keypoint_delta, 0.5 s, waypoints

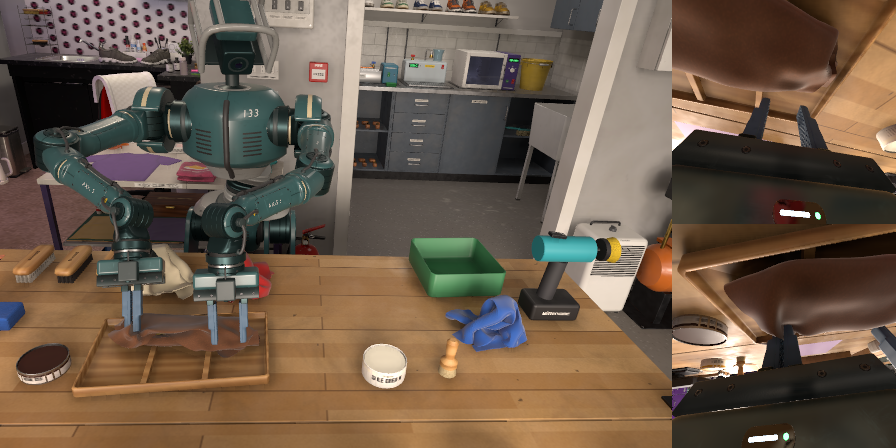R -341 545 682, 13 81 -58, 97 1 23, 3. L -163 545 664, 6 95 -30, 99 -1 17, 39. Base. Camera 604, 2 43 90, 100 -6 0

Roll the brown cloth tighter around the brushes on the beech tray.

R500500500504500501495500499 L498524500494501499503501501 B500500500
